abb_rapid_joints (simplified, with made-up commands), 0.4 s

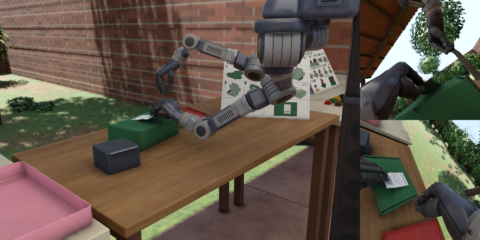R joints 30 65 -52 65 56 -73 -11, 655 -185 951, 0 0 -100, 87 50 0, 0, tips 14 42 124, 22 52 126, 4 51 125, -12 51 122, -28 53 109. L joints -73 57 115 61 102 -52 -173, 620 -48 895, 93 -8 -36, -35 4 -93, 0, tips 15 -40 124, 20 -51 125, 5 -51 125, -13 -47 122, -27 -49 109. Torso joints 565. Base. Camera -116 1090 1255, 46 -84 -28, -88 -48 -3
T_ROB_R: MoveAbsJ [30.1,65.2,-51.7,65.0,55.8,-73.1,-10.7], v10, fine, tool0;
T_ROB_R: g_MoveTo 0.0;
T_ROB_R: Set_thumb [14.4,42.4,124.1];
T_ROB_R: Set_index [21.6,51.7,126.1];
T_ROB_R: Set_middle [4.3,50.7,124.9];
T_ROB_R: Set_ring [-12.4,50.9,121.6];
T_ROB_R: Set_little [-27.9,53.1,109.2];
T_ROB_L: MoveAbsJ [-73.0,57.3,115.3,61.1,102.3,-52.0,-172.8], v10, fine, tool0;
T_ROB_L: g_MoveTo 0.0;
T_ROB_L: Set_thumb [14.9,-40.3,123.9];
T_ROB_L: Set_index [20.4,-50.8,125.4];
T_ROB_L: Set_middle [4.6,-50.6,125.4];
T_ROB_L: Set_ring [-12.7,-47.1,121.7];
T_ROB_L: Set_little [-27.4,-48.8,109.3];
Set_torso [565.5];
Set_base [0.0,0.0,0.0];

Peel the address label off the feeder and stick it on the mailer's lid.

T_ROB_R: MoveAbsJ [30.1,65.2,-51.7,65.1,55.8,-73.2,-10.6], v10, fine, tool0;
T_ROB_R: Set_thumb [15.5,46.4,122.6];
T_ROB_R: Set_index [20.7,48.1,124.9];
T_ROB_R: Set_middle [4.2,49.8,124.1];
T_ROB_R: Set_ring [-12.4,51.2,121.6];
T_ROB_R: Set_little [-27.8,53.4,109.2];
T_ROB_L: MoveAbsJ [-69.7,60.9,123.1,59.6,93.2,-59.1,-172.2], v80, fine, tool0;
T_ROB_L: Set_thumb [15.9,-55.4,117.8];
T_ROB_L: Set_index [19.8,-41.0,121.4];
T_ROB_L: Set_middle [4.7,-45.4,122.5];
T_ROB_L: Set_ring [-12.7,-47.0,121.7];
T_ROB_L: Set_little [-27.2,-48.4,109.2];
